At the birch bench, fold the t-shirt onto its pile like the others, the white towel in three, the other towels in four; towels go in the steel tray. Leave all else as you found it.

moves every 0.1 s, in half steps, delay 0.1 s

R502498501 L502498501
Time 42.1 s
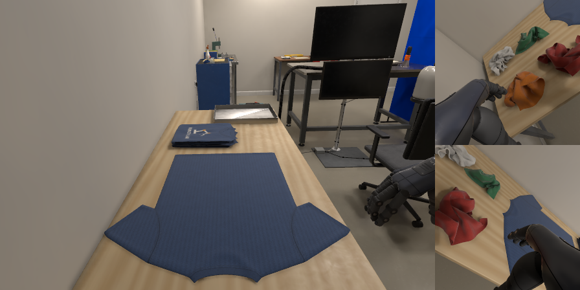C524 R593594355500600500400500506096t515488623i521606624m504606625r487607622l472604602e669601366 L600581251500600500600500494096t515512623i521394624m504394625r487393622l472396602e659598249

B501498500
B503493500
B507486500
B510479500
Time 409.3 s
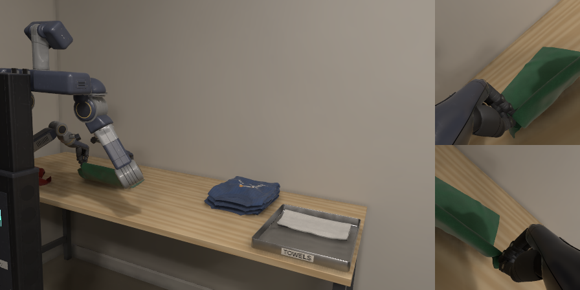C511 R388628688504599510536489593000t515540625i522548625m504550626r487547622l472549609e421602596 L330628715505600508451510413000t515460625i521448626m504449625r487453622l473451610e271612631

R483542467498500502500 L483542467498500502500
R483542467 L483542469
R485540470498500500500e522480493 L485540470
R487538474498500500500e528478505 L487538472
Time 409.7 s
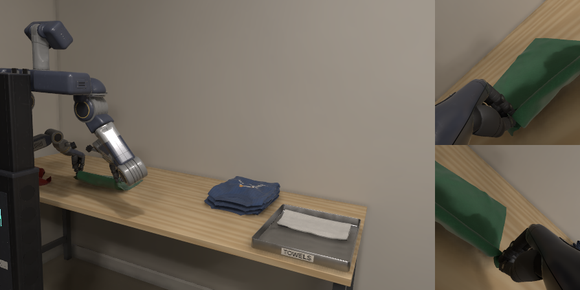C511 R384637681503600509536490593000t515540625i522548625m504550626r487547622l472549609e425597592 L327637708504600507451508413000t515460625i521448626m504449625r487453622l473451610e267606620

R489534478e522482505 L487536476498500500500
R489532478498500500500e522482513 L487532478e495478472
R489530478496500502500e545468547 L489528480498500502500
R489528480e571444600 L491526482
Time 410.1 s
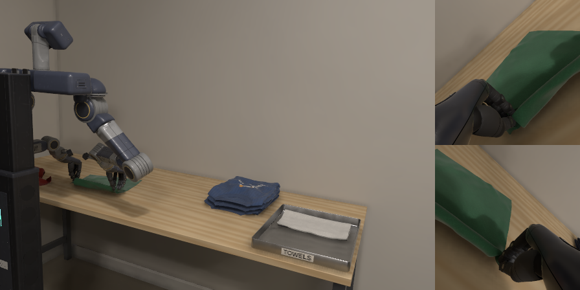C511 R382645676503600508536492593000t515540625i522548625m504550626r487547622l472549609e432592597 L324645703504600506451507413000t515460625i521448626m504449625r487453622l473451610e265602613

R494516490e559446604 L494518488
R498504498e524472555 L496508496
hold
hold
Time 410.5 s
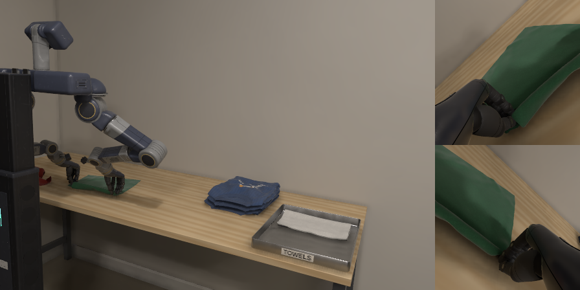C511 R381648674502600507536493593000t515540625i522548625m504550626r487547622l472549609e440585610 L323648701503600506451507413000t515460625i521448626m504449625r487453622l473451610e264600612

hold
hold
hold
hold
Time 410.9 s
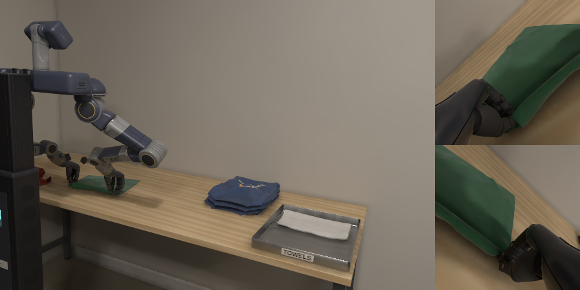C511 R381648674502600507536493593000t515540625i522548625m504550626r487547622l472549609e440585610 L323648701503600506451507413000t515460625i521448626m504449625r487453622l473451610e264600612

L498500500
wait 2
R500500500500500498500
Rt501510496i499496498m500497498r500503500l500502500 L500498500t501489496i499508497m500501499r500498500l499498500
R498498500t501500498i500508501m500506499r500507500l499508501 Lt501500499i500498500m500493500r500489501l497490501
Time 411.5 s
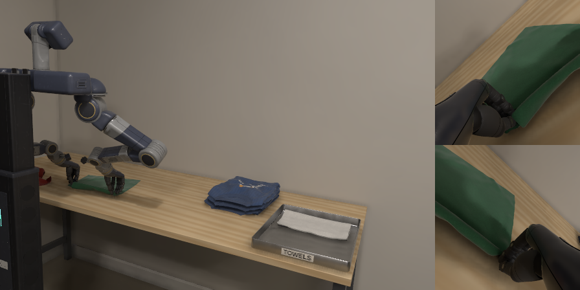C511 R381648674503600507536493593000t515540625i522548625m504550626r487547622l472549609e440585610 L323648701503600506451507413000t515460625i521448626m504449625r487453622l473451610e264600612

Rt500489500i500514501m500509498r499517500l499518501 Lt501510500i500492499m500489500r500485500l499483501
R498496500t500486500i500515501m500514500r500518500 L498498500500500498500t501514500i500486500m500489500r500485500l500483500
Ri500513500m500513501l501510499 L498496500t500514500i500487499m500489500r501492499l501488499
Rr501507500l501506499 Lt500507500i500491500r500493500l502495499
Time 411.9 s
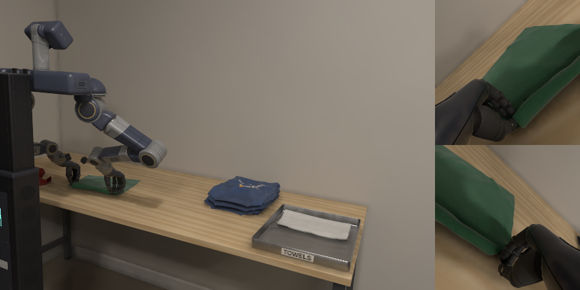C511 R381648674503600507536493593017t515530624i521562626m504562625r487564622l471565610e440585611 L324648702504600506451507413017t515470625i521438626m504438625r487438622l471434610e264600612

R498498500 Li500497500l501497499
L500500498
hold
hold
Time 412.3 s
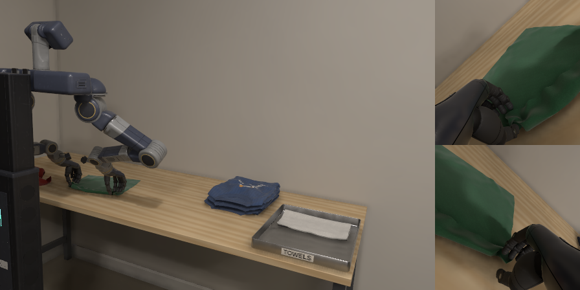C511 R381647674503600507536493593026t515526624i521567626m504568626r488568622l472570609e440585611 L324647702504600506451507413027t515474625i521433626m504432625r487432622l473430609e264600612

hold
R500478502t500499500i500501500m500501499r500501500l500501500 L498478502500498500500i500499500m500499500r500499500l500499500
R502458504t500495500i500505500m500505499r500505500l500505500 L500458506t500504500i500495500m500495500r500495500l500495500
R506452510 L502452512
R510456516 L503456520500500502500t500504500
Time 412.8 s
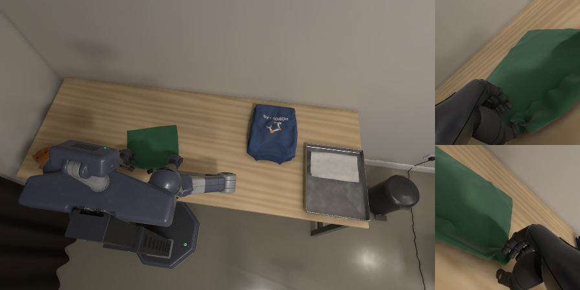C565 R431856381500600507506493600031t515524624i522570626m504570625r488571622l472572609e507798337 L368856390502600507480507402031t515476625i521430626m504430625r487430622l472427609e339817288

R507460525498500499500 L497460526498500501500l500499500
R512464530 L497464532
R513464535498500499500 L498464537498500499500
R511464534498500499500 L498464537496500501500
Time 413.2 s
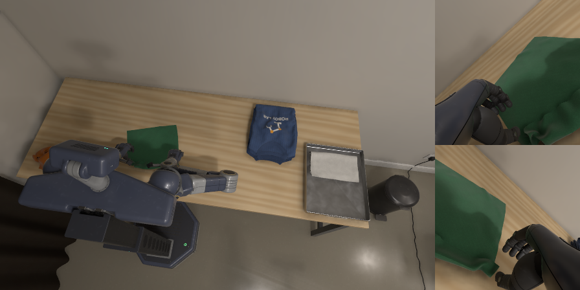C565 R433848387501600506506494600036t515522624i522572626m504573625r488573622l472574609e508795339 L367848396501600506480506402036t515478625i521428626m504427625r487428622l472425609e340824300

R512464532498500499500e506480516 L496464536
R510466530498500501500 L497468532
R507478519 L496480520
L499492504
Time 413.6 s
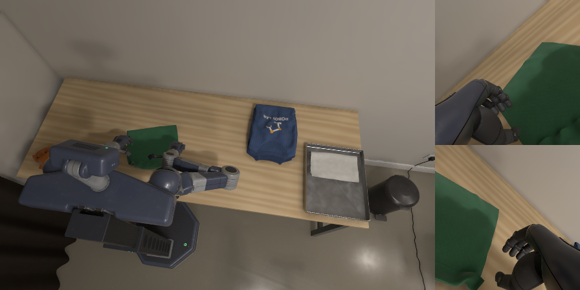C565 R436841395500600504506496600036t515522624i522572626m504573625r488573622l472574609e509792341 L366841404501600504480504402036t515478625i521428626m504427625r487427622l472425609e341830313

hold
L499498498500500500500
R498500499
hold
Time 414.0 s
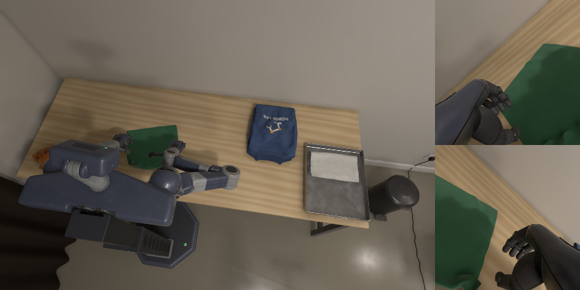C565 R436840395500600504506496600036t515522624i522572626m504573625r488573622l472574609e509792341 L366840404501600504480504402036t515478625i521428626m504427625r487427622l472425609e341830314

hold
hold
Re494516490
Re484542468
